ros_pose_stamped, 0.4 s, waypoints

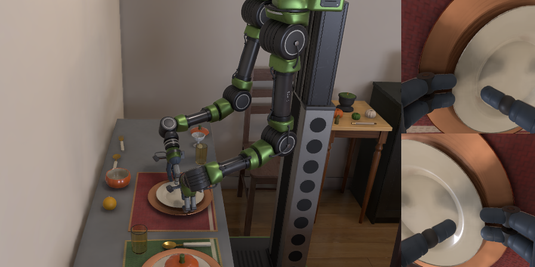R 423 78 790, -7 28 -96, 24 -93 -29, 26, tips 0 -22 130, 12 21 130, -12 21 130. L 383 224 789, 7 -28 -96, 25 -92 29, 26, tips 0 22 130, 12 -21 131, -12 -21 131. Base. Camera 432 1612 1768, -6 -90 -44, -100 5 4
right_pose: {position: {x: 0.4227, y: 0.0780, z: 0.7900}, orientation: {x: -0.981, y: -0.127, z: 0.019, w: 0.143}}
right_gripper: {position: 0.0256}
right_thumb: {thumb_x: 0.0000, thumb_y: -0.0218, thumb_z: 0.1297}
right_index: {index_x: 0.0115, index_y: 0.0211, index_z: 0.1304}
right_middle: {middle_x: -0.0115, middle_y: 0.0208, middle_z: 0.1304}
left_pose: {position: {x: 0.3832, y: 0.2242, z: 0.7892}, orientation: {x: 0.981, y: 0.132, z: 0.018, w: 0.144}}
left_gripper: {position: 0.0263}
left_thumb: {thumb_x: 0.0000, thumb_y: 0.0224, thumb_z: 0.1297}
left_index: {index_x: 0.0115, index_y: -0.0208, index_z: 0.1309}
left_middle: {middle_x: -0.0115, middle_y: -0.0213, middle_z: 0.1306}
base: {forward: 0.0000, left: 0.0000, turn_left: 0.000}

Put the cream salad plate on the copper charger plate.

right_pose: {position: {x: 0.4275, y: 0.0611, z: 0.7978}, orientation: {x: -0.981, y: -0.128, z: 0.019, w: 0.145}}
right_gripper: {position: 0.0183}
right_thumb: {thumb_x: 0.0000, thumb_y: -0.0220, thumb_z: 0.1298}
right_index: {index_x: 0.0115, index_y: 0.0124, index_z: 0.1274}
right_middle: {middle_x: -0.0115, middle_y: 0.0150, middle_z: 0.1277}
left_pose: {position: {x: 0.3788, y: 0.2417, z: 0.7968}, orientation: {x: 0.981, y: 0.131, z: 0.018, w: 0.145}}
left_gripper: {position: 0.0197}
left_thumb: {thumb_x: 0.0000, thumb_y: 0.0223, thumb_z: 0.1297}
left_index: {index_x: 0.0115, index_y: -0.0184, index_z: 0.1290}
left_middle: {middle_x: -0.0115, middle_y: -0.0118, middle_z: 0.1273}
